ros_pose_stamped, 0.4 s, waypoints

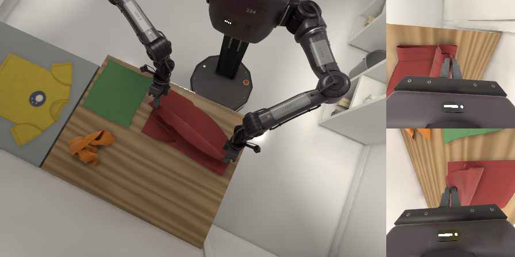R 551 -211 1020, 60 -2 -80, -80 3 -60, 4. L 655 189 945, 52 -2 -85, 85 -3 52, 6. Base. Camera 773 63 2011, -18 -7 -98, -39 92 0
right_pose: {position: {x: 0.5514, y: -0.2106, z: 1.0205}, orientation: {x: -0.658, y: 0.685, z: -0.227, w: 0.217}}
right_gripper: {position: 0.0038}
left_pose: {position: {x: 0.6547, y: 0.1888, z: 0.9453}, orientation: {x: 0.692, y: 0.669, z: 0.187, w: 0.195}}
left_gripper: {position: 0.0058}
base: {forward: 0.0000, left: 0.0000, turn_left: 0.000}

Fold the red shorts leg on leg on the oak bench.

right_pose: {position: {x: 0.6060, y: -0.2132, z: 1.0686}, orientation: {x: -0.662, y: 0.684, z: -0.222, w: 0.212}}
right_gripper: {position: 0.0010}
left_pose: {position: {x: 0.6841, y: 0.1879, z: 0.9691}, orientation: {x: 0.697, y: 0.674, z: 0.169, w: 0.179}}
left_gripper: {position: 0.0071}
base: {forward: -0.0001, left: 0.0000, turn_left: 0.000}
